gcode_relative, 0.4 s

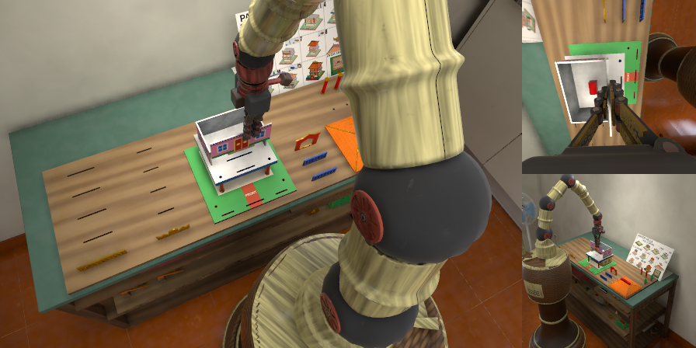R 454 -241 227, 0 1 -100, -91 42 0, 3. Base. Camera 120 173 984, 27 -39 -88, -76 -65 6

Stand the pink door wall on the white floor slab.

G91 G1 X2.7 Y-1.9 Z-26.7 A0.0 B0.0 C0.0 S0.0
